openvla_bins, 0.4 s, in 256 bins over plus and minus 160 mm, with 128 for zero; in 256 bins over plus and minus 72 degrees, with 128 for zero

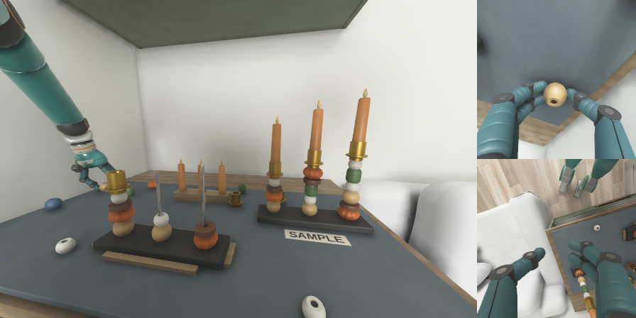R 254 -56 46, 1 98 19, -91 -7 41, 34, tips 0 -26 146, 12 25 147, -12 25 147. L -507 102 600, 4 89 45, -98 12 -16, 28, tips 0 22 145, 12 -22 146, -12 -23 146. Base. Head 46 11. Camera 248, 0 -98 -19

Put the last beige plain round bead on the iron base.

128 128 128 128 128 128 69 128 128 128 128 128 128 128 128 128 129 114 125 128 128 128 26 128 127 127 128 130 128 128 130 128 128 128 128 128 128
